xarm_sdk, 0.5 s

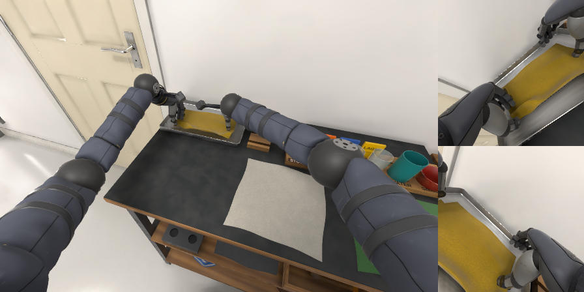R 762 44 30, 24 0 -97, 97 0 24, 72, tips 15 3 125, 21 90 125, 4 90 125, -13 90 122, -28 92 108. L 732 250 32, -1 0 -100, -97 24 1, 24, tips 15 -27 124, 21 -67 125, 4 -67 125, -13 -67 121, -28 -69 109. Base. Head 7 46. Camera 129 10 522, 69 8 -72, 12 -99 0
right.set_servo_cartesian([762.1, 44.0, 30.4, 166.1, 0.2, 90.2])
right.set_gripper_position(638)
right.move_thumb(15.1, 3.2, 124.9)
right.move_index(20.8, 90.3, 125.2)
right.move_middle(3.5, 90.3, 125.0)
right.move_ring(-12.5, 90.4, 121.8)
right.move_little(-27.8, 91.9, 108.3)
left.set_servo_cartesian([731.9, 250.3, 31.8, 179.3, -0.2, -103.8])
left.set_gripper_position(215)
left.move_thumb(15.1, -27.3, 124.0)
left.move_index(21.0, -66.6, 125.4)
left.move_middle(4.2, -66.5, 125.5)
left.move_ring(-12.6, -67.1, 121.5)
left.move_little(-27.7, -69.3, 109.0)
base.move(0.0, 0.0, 0.0)
head.move(6.9, 45.8)

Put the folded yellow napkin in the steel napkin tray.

right.set_servo_cartesian([762.4, 43.9, 26.7, 165.9, 0.2, 90.1])
right.set_gripper_position(657)
right.move_thumb(16.1, 1.2, 123.9)
right.move_index(20.8, 90.5, 125.2)
right.move_middle(3.5, 90.4, 125.0)
right.move_ring(-12.5, 89.7, 121.7)
right.move_little(-27.6, 91.8, 108.8)
left.set_servo_cartesian([733.4, 250.6, 23.5, 179.2, -0.3, -103.8])
left.move_thumb(15.2, -27.0, 124.0)
left.move_index(21.0, -66.2, 124.8)
left.move_middle(4.3, -66.9, 125.1)
left.move_ring(-12.6, -66.8, 121.5)
left.move_little(-27.6, -69.2, 109.0)
base.move(-0.1, 0.0, 0.0)
